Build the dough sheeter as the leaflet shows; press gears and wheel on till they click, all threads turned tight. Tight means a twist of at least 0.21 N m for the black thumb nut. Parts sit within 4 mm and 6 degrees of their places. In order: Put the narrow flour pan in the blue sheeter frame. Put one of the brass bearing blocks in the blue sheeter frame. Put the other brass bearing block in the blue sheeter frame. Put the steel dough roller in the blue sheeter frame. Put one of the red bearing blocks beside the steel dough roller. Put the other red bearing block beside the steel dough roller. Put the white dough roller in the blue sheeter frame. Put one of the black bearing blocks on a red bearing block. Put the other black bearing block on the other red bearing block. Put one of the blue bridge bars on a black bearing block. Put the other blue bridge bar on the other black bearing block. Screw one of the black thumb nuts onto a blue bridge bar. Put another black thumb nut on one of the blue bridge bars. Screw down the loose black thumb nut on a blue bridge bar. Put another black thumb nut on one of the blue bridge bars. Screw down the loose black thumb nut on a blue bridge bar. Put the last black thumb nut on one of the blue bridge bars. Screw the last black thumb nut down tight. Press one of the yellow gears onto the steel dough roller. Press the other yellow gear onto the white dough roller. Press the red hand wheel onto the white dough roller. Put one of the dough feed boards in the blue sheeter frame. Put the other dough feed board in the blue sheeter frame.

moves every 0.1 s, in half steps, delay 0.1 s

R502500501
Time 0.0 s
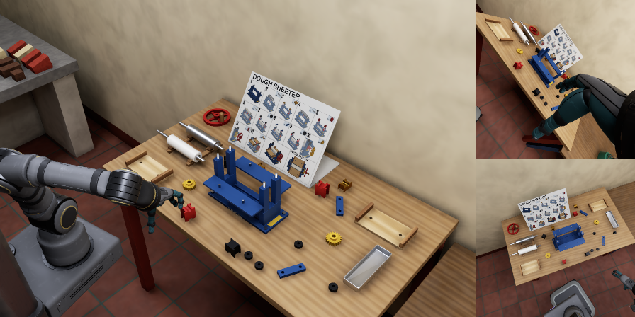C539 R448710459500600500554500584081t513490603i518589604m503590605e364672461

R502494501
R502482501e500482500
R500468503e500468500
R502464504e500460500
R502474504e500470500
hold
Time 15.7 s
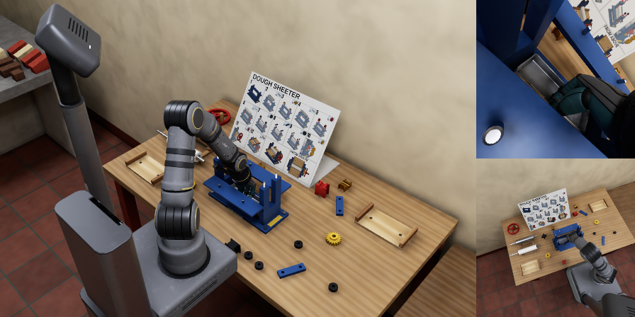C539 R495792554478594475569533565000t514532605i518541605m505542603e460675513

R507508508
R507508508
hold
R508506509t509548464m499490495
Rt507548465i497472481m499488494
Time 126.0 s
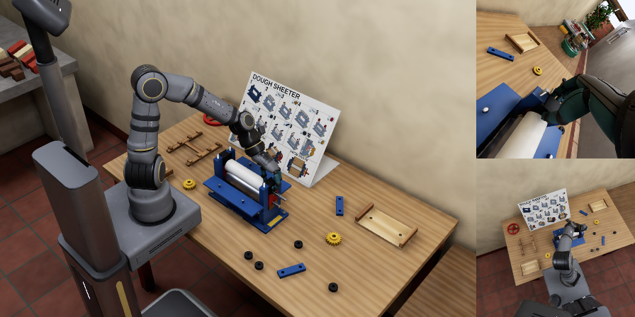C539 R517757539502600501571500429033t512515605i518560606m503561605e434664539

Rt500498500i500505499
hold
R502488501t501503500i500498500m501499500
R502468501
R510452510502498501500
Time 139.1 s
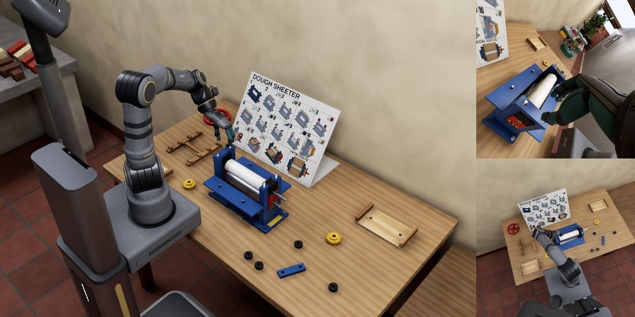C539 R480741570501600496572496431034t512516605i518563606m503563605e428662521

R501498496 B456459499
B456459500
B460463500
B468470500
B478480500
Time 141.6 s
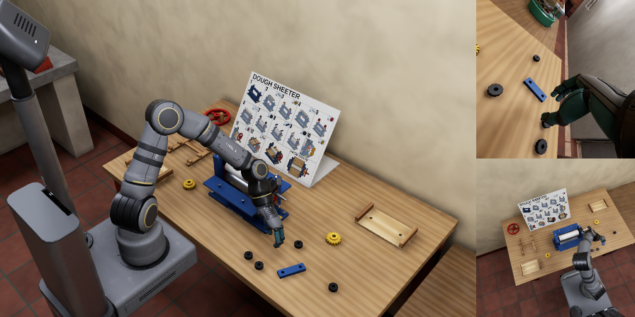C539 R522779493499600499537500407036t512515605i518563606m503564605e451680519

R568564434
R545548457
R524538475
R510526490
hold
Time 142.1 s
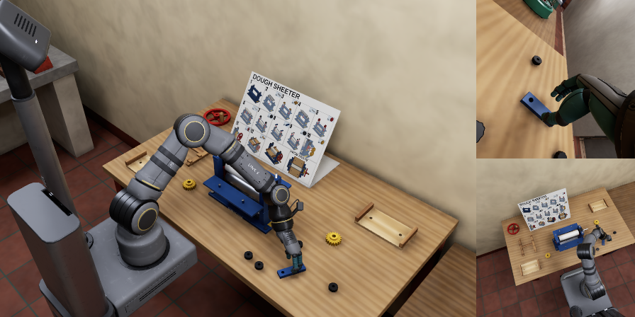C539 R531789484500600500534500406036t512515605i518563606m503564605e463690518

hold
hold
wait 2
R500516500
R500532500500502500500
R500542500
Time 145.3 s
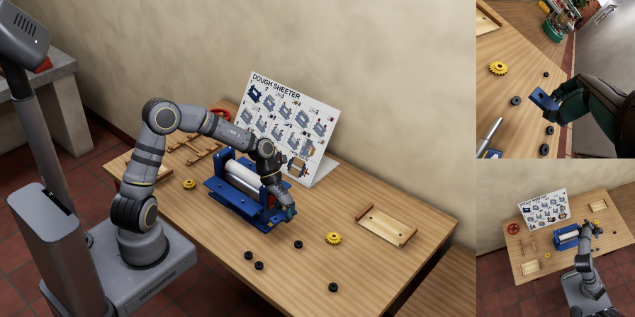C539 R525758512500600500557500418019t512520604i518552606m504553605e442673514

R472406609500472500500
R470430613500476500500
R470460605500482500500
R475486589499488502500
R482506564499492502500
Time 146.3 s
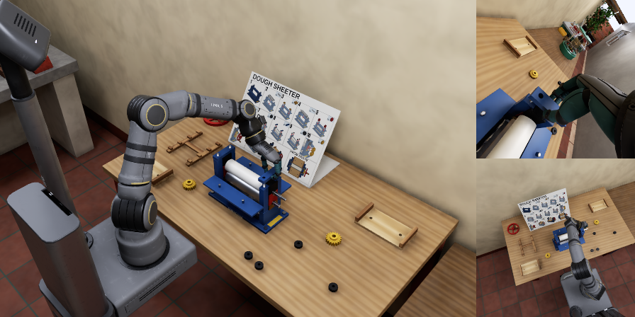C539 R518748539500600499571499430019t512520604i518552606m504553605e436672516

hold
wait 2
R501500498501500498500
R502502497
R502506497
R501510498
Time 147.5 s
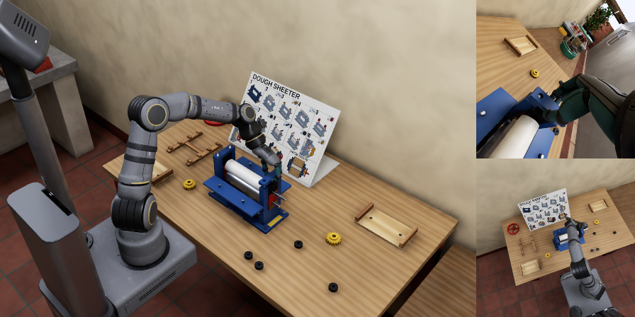C539 R518751539501600500571499430019t512520604i518552606m504553605e436673517

R501512498
R500512500
R500512500
R500508500
R501504498
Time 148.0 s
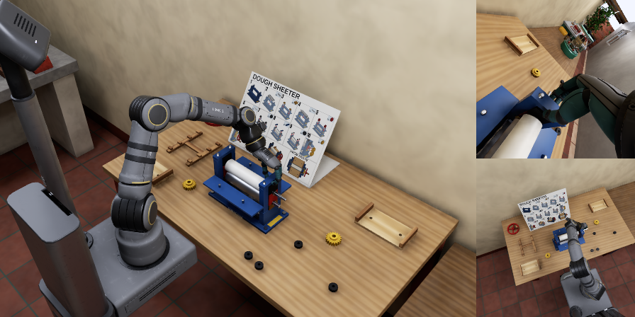C539 R518754539501600500571499430019t512521604i518552606m504553605e437674518

hold
hold
Rt501509498i500494498m500498499
Rt500499500i500499500m500500501
R500500500i500501500m500501500
Rt500499500i500502500m500502500
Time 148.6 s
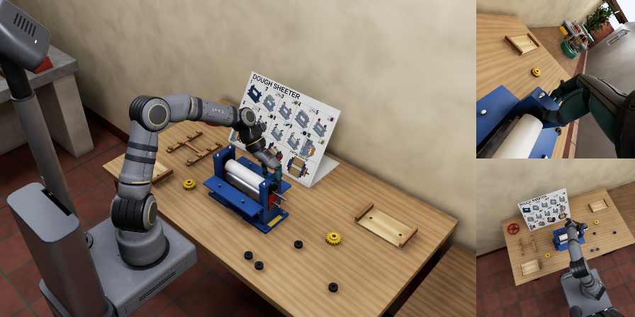C539 R518754539501600500571499430022t512519604i518552606m504553605e437674518

Rt500499500i500503500m500503500
Rt500498500i500503500m500503500
Rt500494500i500510500m500507500
Rt500496500i499508499
Rt501499500m500505500
hold
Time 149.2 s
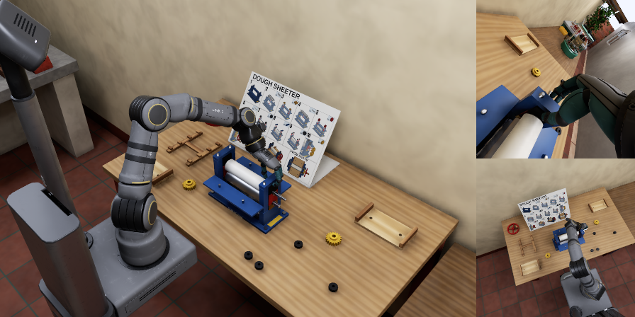C539 R518754539501600500571499430035t512514604i518562605m504561605e437674518

R501488498
R501470498t500501500
R507458490t500499500i500502500m500503500
R518460476
R539470452
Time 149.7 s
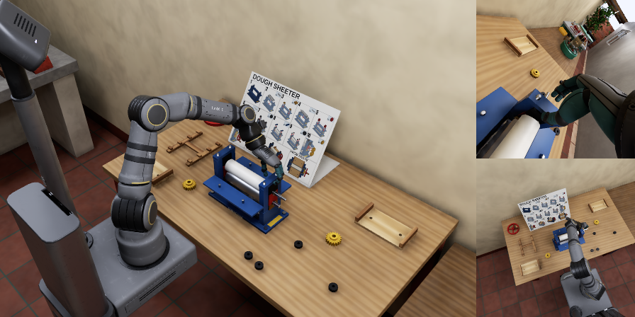C539 R518749538501600500571499430036t513515604i518564605m504563605e436672515

R563478420500498500500t500499500
R583492395500492500500
R593512377500484500500
R594540373500476500500
R587566373500470500500
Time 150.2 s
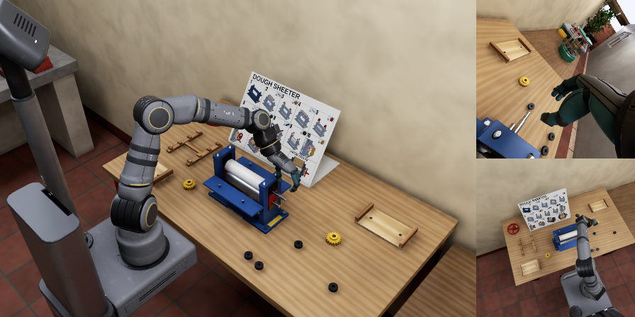C539 R533747520500600500575500434038t513514604i518565605m504565605e443672510

R579584377500466500500
R569598379500462500500
R565604381501462498500
R561606380501462498500
R558604381501464498500
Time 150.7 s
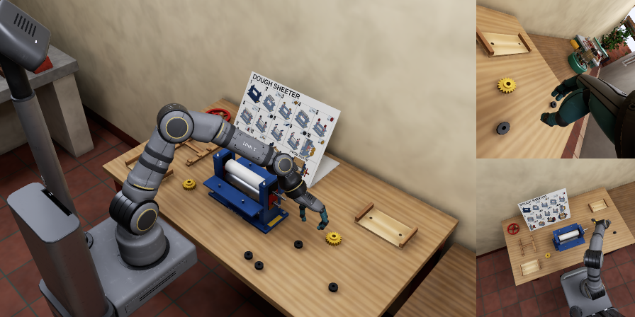C539 R548765495500600500589500454038t513514604i518565605m504565605e460677503

R554600383500468500500
R548588394501474498500
R542572409501480498500
R531556433501486498500
R519544459
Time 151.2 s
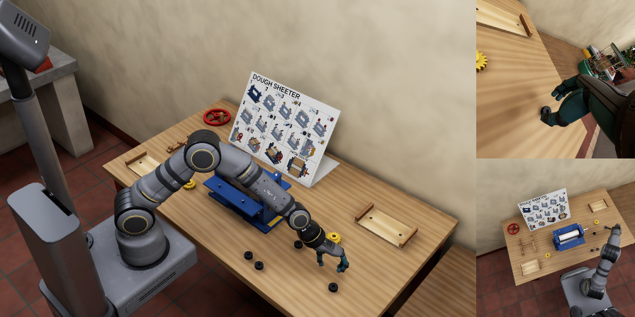C539 R559784472500600500596500473038t513514604i518565605m504565605e475686484

R509532482
R504520495
hold
hold
hold
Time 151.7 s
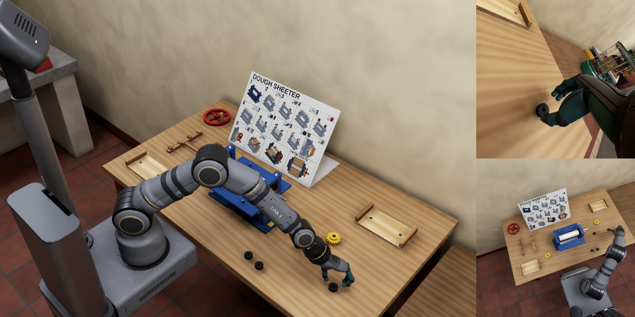C539 R561789468500600500597500475038t513514604i518565605m504565605e478690481

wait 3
R499500502
hold
hold
R499498502
hold
hold
R499516502
R499530502
R500542500
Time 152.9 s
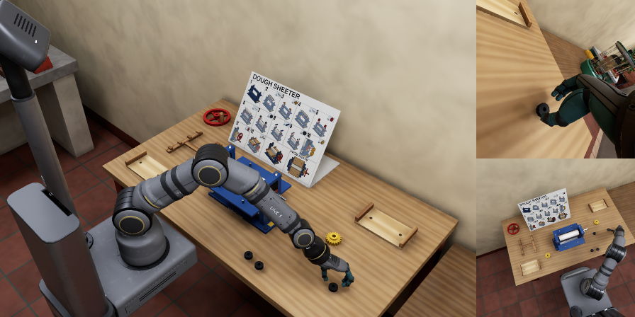C539 R560791469500600500597500475038t513514604i518565605m504565605e478691482

R500538500t500503500i500498500m500497500
R500526500t500505500i500496500m500495500
R500514503
R499504502t500504500i500496500m500495500
R500500500t500504500i500496500m500495500
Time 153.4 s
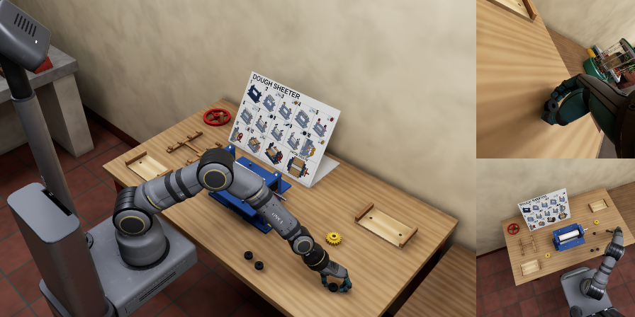C539 R560797469500600500597500475030t513518604i518561605m504561605e480694483

Ri500496500m500495500
Rt500504500i500496500m500495500
Rt500499500i500496500m499500500
Ri500496501
Ri500496501
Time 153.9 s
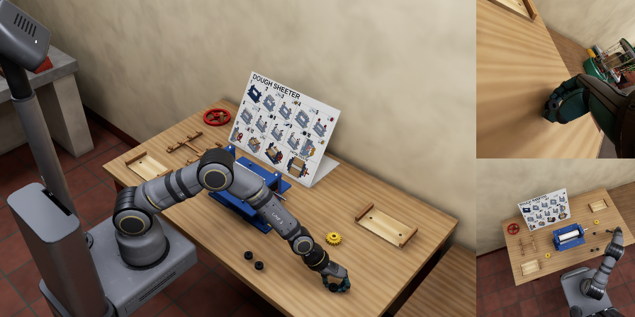C539 R560797469500600500597500475024t513520605i517556605m503557606e480694483

Ri500495500
Ri500493500
R500498500i500492499
Rt500503500i500498499m501499500
R500500500t500508498i500497498m501497499
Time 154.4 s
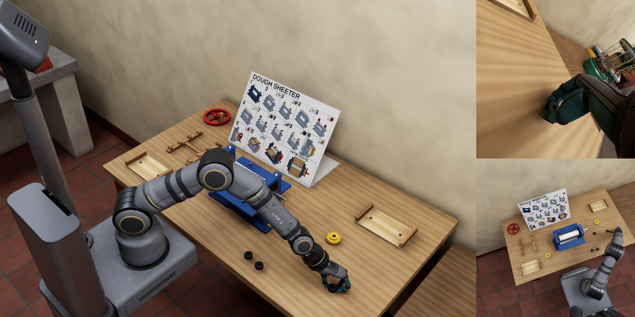C539 R560797469500600500597500475023t513518605i518549606m503557605e480694483

R500490500t501510498
R500470500i500496498m500497499
R493452510i500494499
R479448527t501508498i499493498m500497499
R462442554500498500500t501510498
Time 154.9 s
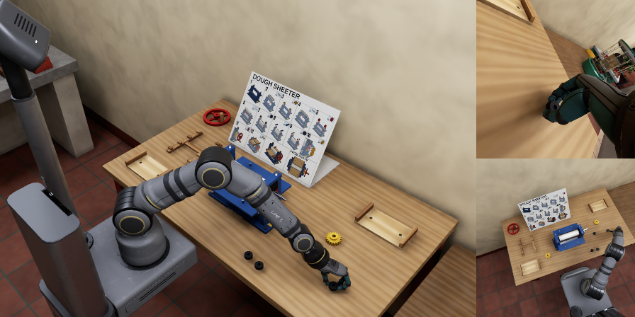C539 R560792469500600500597500475019t513521604i518550606m504555605e477689483

R443434582500496500500i499493497
R429420600500492500500
R421410611500484500500t501511498i500492497m500497499
R420404612500476503500t501512497i500491497m500496499
R421398611500470503500t501514497
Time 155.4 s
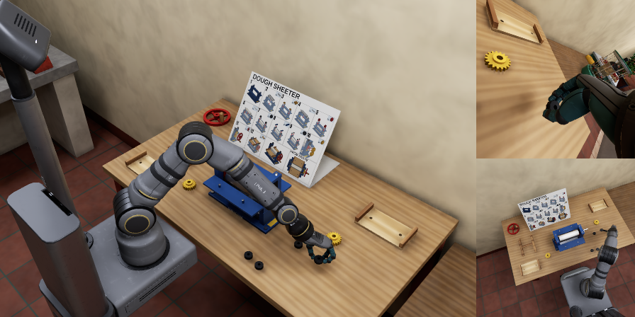C539 R547776487501600500598499481018t513522604i518550605m504555605e461675494

R422396609500466503500
R425394609500462500500i499491497
R424396610500462500500
R422400612500462500500
R417412615499464502500
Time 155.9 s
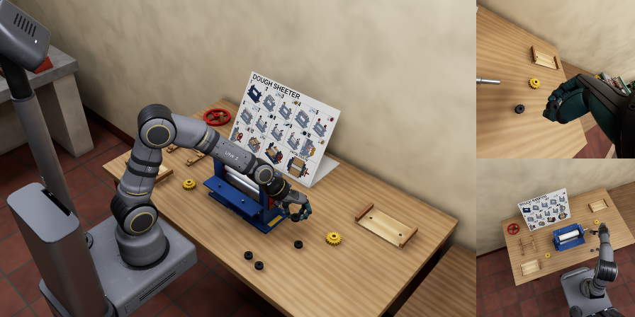C539 R531755509501600500600499506018t513522604i518550605m503555605e440664489

R414430616499468502500
R420454605499474502500
R432476589502482501500
R452498564502488501500
R473514539
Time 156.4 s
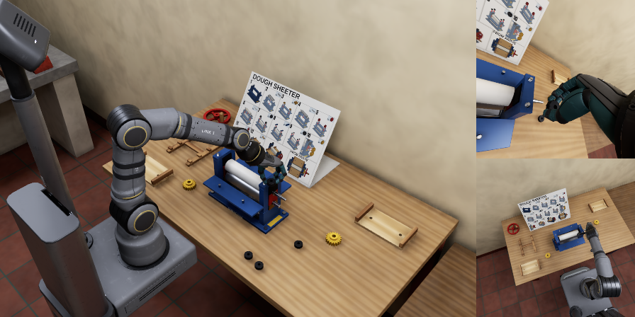C539 R514744531500600500597499525018t513522604i518550605m503555605e430662485

R487522518t501509498i499493498
R495518506
hold
R502502501m500497499
hold
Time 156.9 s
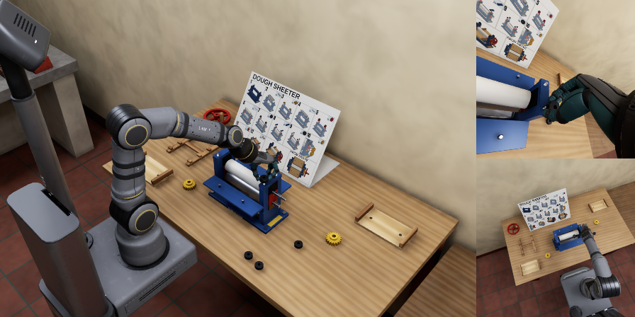C539 R512747534500600501596500527018t513522605i518550606m503555605e430662486

hold
hold
hold
R504500498
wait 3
R500500500
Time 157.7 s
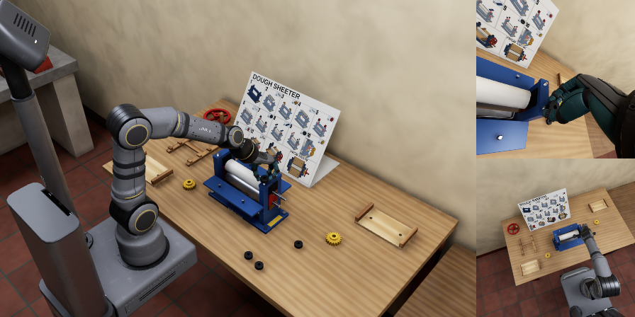C539 R512747534500600501596500527018t513522605i518550606m503555605e431662486

hold
hold
R501500506
R501500508498500499500
R500500510
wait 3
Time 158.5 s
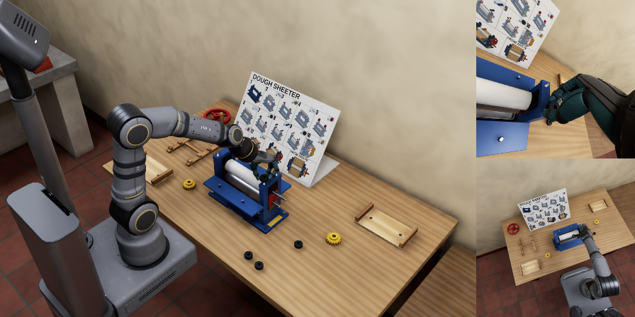C539 R512747536501600500596499527018t513522605i518550606m503555605e431662486

hold
R502502501
R500506503501500498500
R500508503
R502508501
R502508501
R503508500
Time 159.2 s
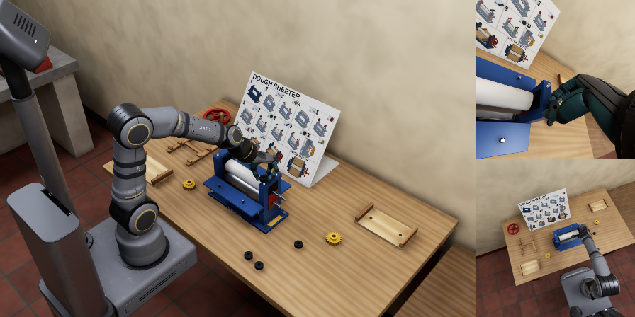C539 R512748536501600500596498527018t513522605i518550606m503555605e431662487

R501508498
R500506500
hold
Rm501496498
Rt501511497m501495498
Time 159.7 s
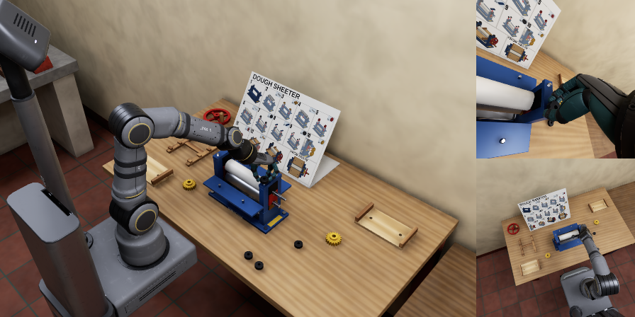C539 R512749536502600501596498527018t513522604i518549605m504555605e432662487

Rt501512497i499492497
Rt501513496
hold
R501504498499518502500i500492497
R504502498499550502500
R506502499500580500500
R507502498500600500500
R506500495500608497500t499509498m500493498e540516550
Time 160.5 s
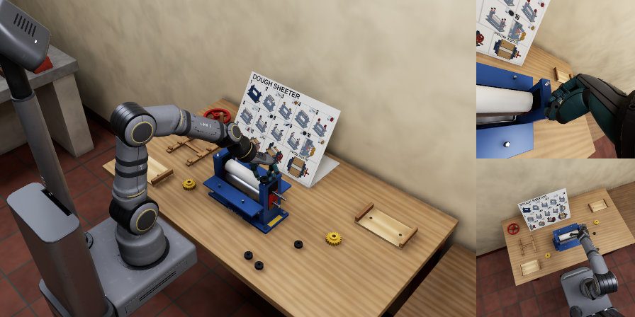C539 R512749536501600500600499499013t514526603i518547605m504556605e434663491

R506500492498610499500
R503502492498594499500t500504499i500497499m500496499
R500502493500562500500t500501500i500499500m500499500
Rt500499500i500501500m500501500
Rt500499500i500502500m500502500
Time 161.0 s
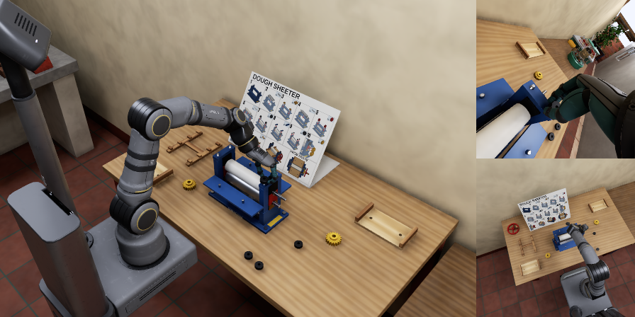C539 R514749536502600500580498440014t514525604i518547605m504556605e441666500

Rt500498500i500503500m500502500
Rt500497500i500503500m500503500
Rt499496500i499504500m500504500
Ri499504500
Rt500499500m500500499
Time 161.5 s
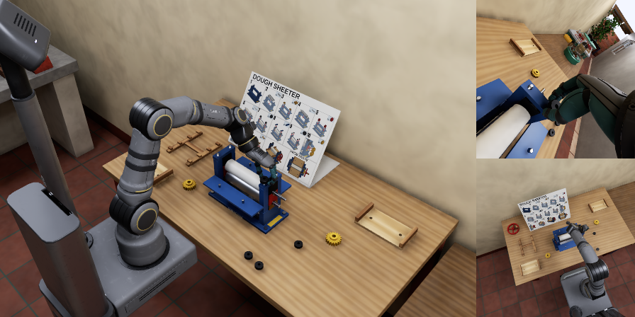C539 R513749535502600500578499438022t514521604i518552605m504561605e441666500

Rt500501500m500498500
R509496504m500498500
R526492512500496503500
R529492522500494503500
R507494528500490503500t499499500i500505500
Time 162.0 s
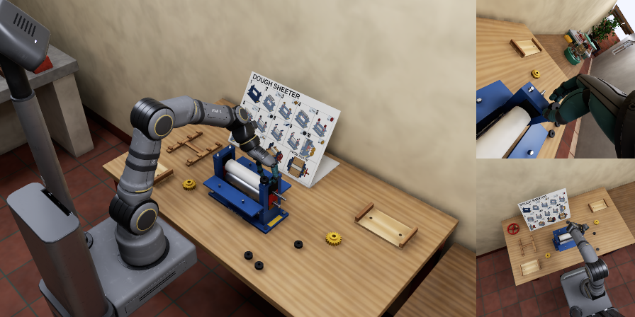C539 R516748537500600499579499439023t514522604i517554605m504559605e443667501

R472498511502488501500t499498500m499501500
R446498472500488500500t499497500
R449498438500488500500i500503500
R477500427500488500500
R511500458500488500500i500497500m500496499
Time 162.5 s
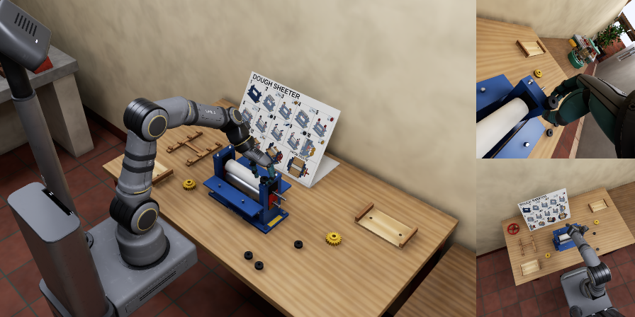C539 R509748532500600500584500446030t513519604i518563605m503561605e437664495

R545500514500488500500t500500501
R549502558499488502500i500499500
R529502575499488502500
R495502549500488500500
R462500497500488500500
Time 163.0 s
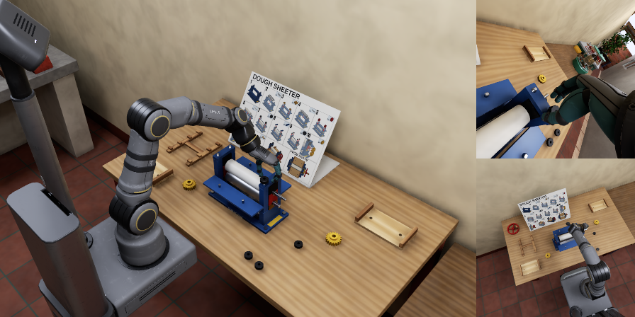C539 R515748539500600499589500454029t513518605i518560605m504560605e441666499

R453498449501486498500
R471498423501486498500
R500500440500488500500
R531502489500488503500
R546500542499488502500
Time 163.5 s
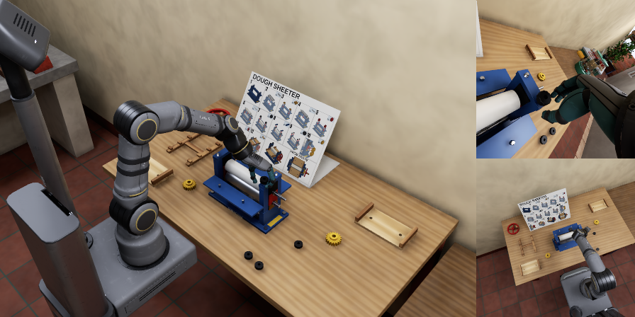C539 R511748530500600500593500463029t513519605i518560605m504560605e435663492

R532502577499488502500
R504500568500488500500
R473502522501488498500t504505499
R460500467501488498500t501502499
R470498424501486498500
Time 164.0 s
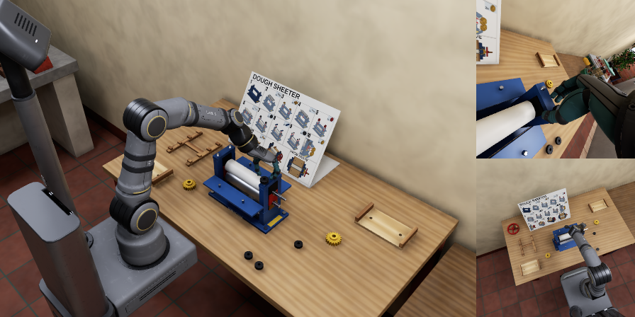C539 R511748538501600500596499471030t513519604i518560605m504562605e436664494

R497500425500488500500m499498500
R525500464499488502500t500499500
R537500521499488502500
R531500571499488502500
R506502578500488500500
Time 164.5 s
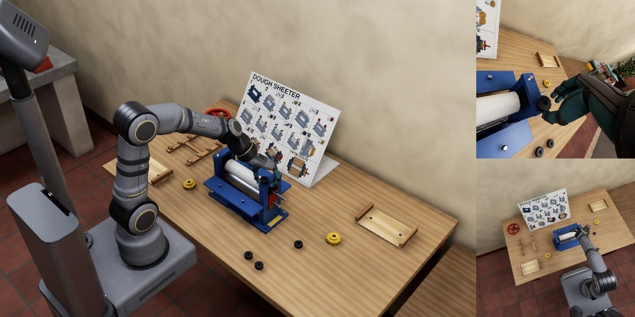C539 R514748533500600499598500480033t509514604i518560605m503560605e436663492

R478502549501488498500t504505500
R466502492500488500500
R471498435502486501500
R495498418502486501500
R520500440500488500500
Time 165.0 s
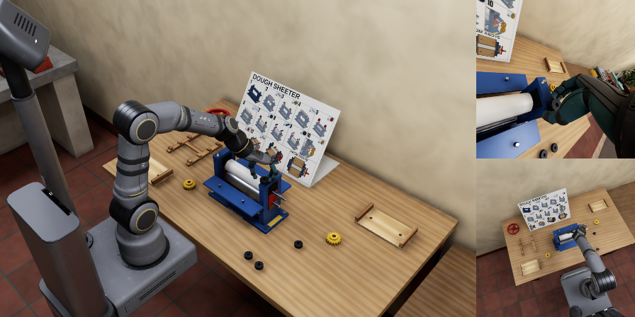C539 R510748533500600500599500490031t513519604i518563606m503562606e432662489

R532500491500488500500
R530500556500488500500
R509502580500488500500
R482500567500488500500t502501500
R469500521500488500500t504505500
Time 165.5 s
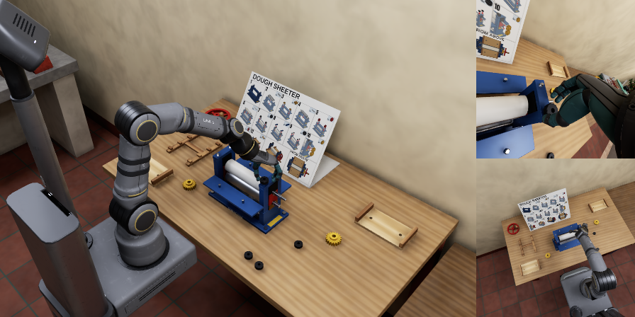C539 R513749539500600500600500499031t512517604i518560605m503560605e435663492

R471500455500488500500
R491500423500488500500
R520500425500488500500
R534502465500488500500
R531500529500488500500
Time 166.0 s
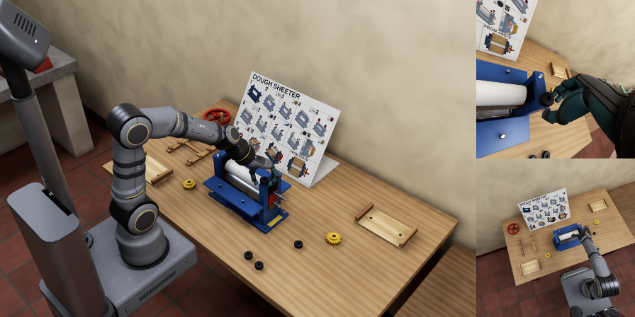C539 R512749529500600500600500508029t513519604i518561605m503560606e431662486

R511500571500488500500
R482500579500488500500
R468500546500488500500
R471502483500488500500
R490500434500486500500
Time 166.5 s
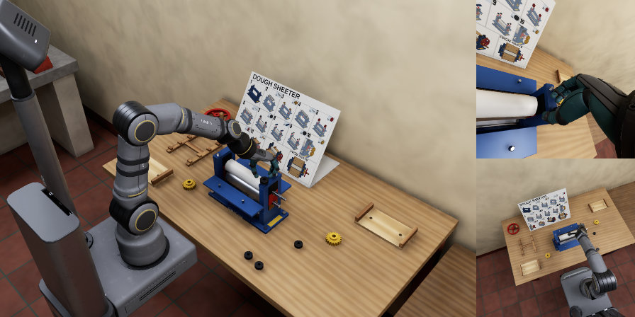C539 R510749539500600500599500517029t513518605i518560605m503560605e433662489

R519498419500486500500
R532500444499488502500
R526500499500488500500
R511500538500490500500
R502500544
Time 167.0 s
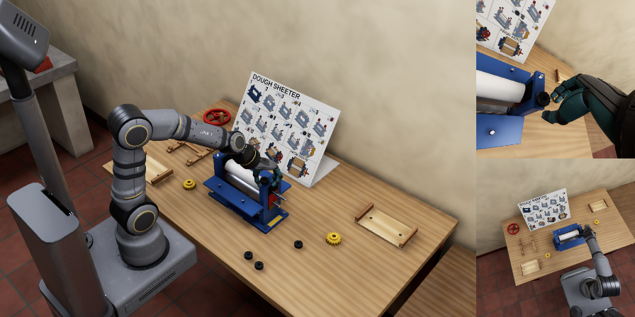C539 R514749532500600500597500526029t512518605i518560605m503560605e432662487

hold
hold
hold
R499500524t502504500
R493500542
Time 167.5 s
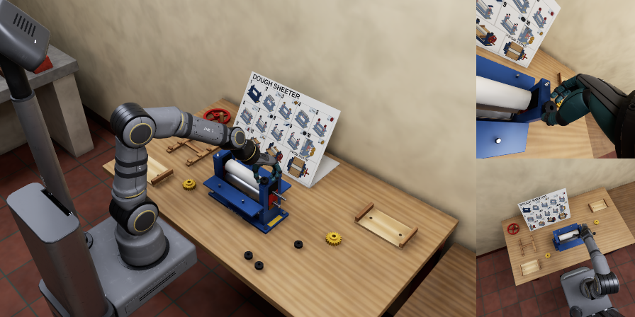C539 R513749535500600500596500527032t511515605i518560605m503560605e433662488

R479500537t502505499
R470500507
R481500455t500500499
R504500422t500499500
R532500429
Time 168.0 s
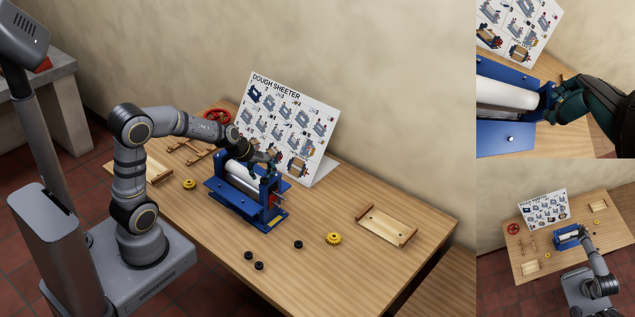C539 R510749535501600500596499527030t513520604i518560605m504564606e430662486

R543502460
R529500522
R505500569
R475500576
R461500551
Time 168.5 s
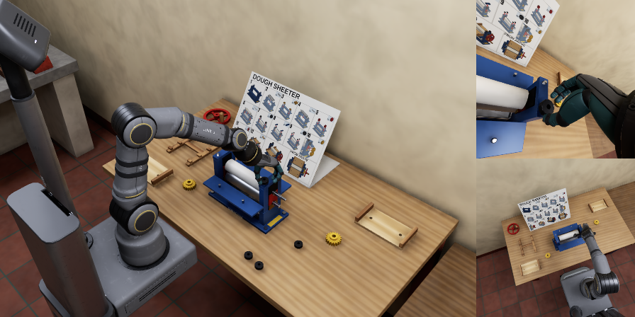C539 R513749537500600500596500527033t510514604i518560605m503560605e433662489

R472500491
R492500438
R521500420
R539502439
R535500494
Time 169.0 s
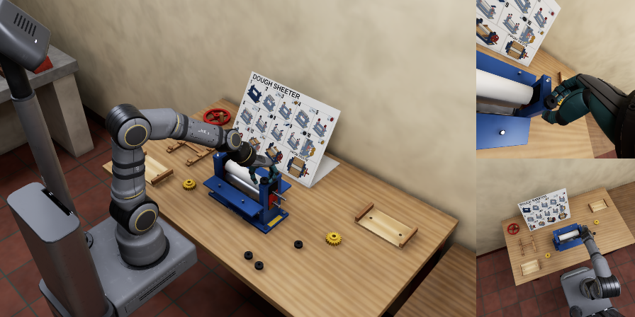C539 R512749530500600500596500527030t513519604i518562605m503561606e430662485

R520500550
R488500579
R465500569t501501500
R464500518t505506500
R477500460t502503500
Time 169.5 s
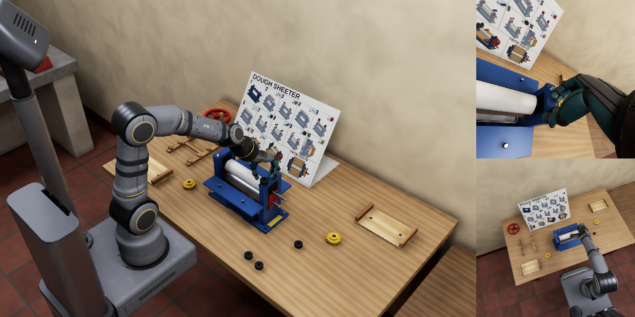C539 R510749540500600499596500527030t512518604i518560605m503560605e432662489

R508498423t501501500
R534500425
R540502470
R529502525
R502500570
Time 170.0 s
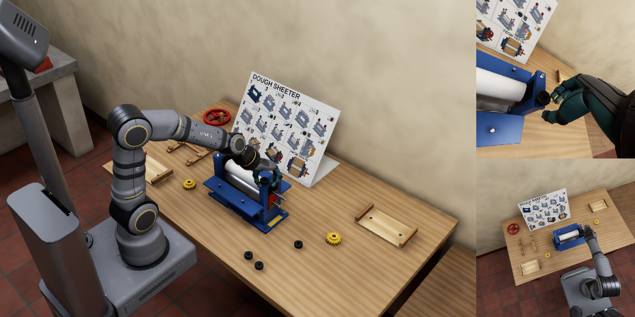C539 R514749531500600500596500527029t513519604i518560605m503560606e432662487

R473500578
R463500542
R468500489t503505500
R497500435t501502500
R523500417
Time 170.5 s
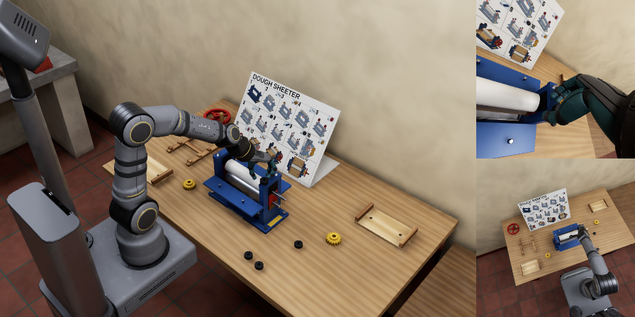C539 R509749536501600500596499527031t513519604i518560605m504564606e431662487

R540502447t500499500
R535500497
R513500555
R485500582
R467500560
